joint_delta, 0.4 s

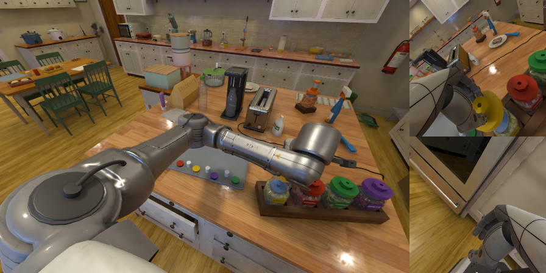R joints 0 16 -74 22 -130 43 3, -20 -319 472, 0 1 -100, -93 -37 0, 30, tips 15 28 134, 25 74 135, 6 74 135, -11 74 131. L joints 66 29 -65 120 38 -113 103, 589 10 1158, 0 1 -100, -96 -26 0, 30, tips 15 -27 134, 26 -74 135, 7 -73 135, -11 -47 60. Torso joints 893. Base. Head 35 40. Camera 124 48 1601, 63 44 -64, 57 -82 0

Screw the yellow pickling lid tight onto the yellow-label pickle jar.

R500502499504500501502499t500500500i500500500 L508520424495497563549485t504460484i497521493m499520491r500500500 B500500500
